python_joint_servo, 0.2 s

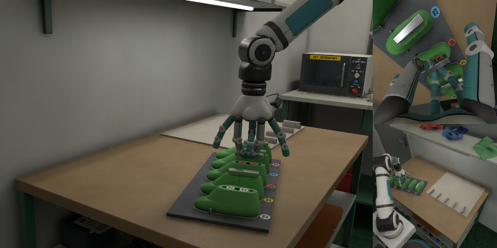R joints -46 46 83 -1 51 -61, 497 442 96, 1 -2 -100, -29 96 -2, 12, tips 0 -13 148, 90 -30 145, 8 12 146, -8 12 147, -90 -29 145. Torso joints 743. Base. Camera 135 1314 385, 52 -82 -23, -84 -54 3
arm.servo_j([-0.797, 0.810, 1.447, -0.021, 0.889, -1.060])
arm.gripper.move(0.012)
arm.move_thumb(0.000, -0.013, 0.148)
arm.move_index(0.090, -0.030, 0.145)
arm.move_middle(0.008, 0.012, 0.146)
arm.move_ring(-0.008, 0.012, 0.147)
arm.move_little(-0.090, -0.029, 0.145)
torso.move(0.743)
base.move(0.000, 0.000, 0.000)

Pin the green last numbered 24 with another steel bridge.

arm.servo_j([-0.796, 0.819, 1.446, -0.021, 0.881, -1.060])
arm.gripper.move(0.000)
arm.move_thumb(0.000, 0.001, 0.140)
arm.move_index(0.091, -0.029, 0.144)
arm.move_middle(0.009, 0.004, 0.143)
arm.move_ring(-0.007, 0.000, 0.141)
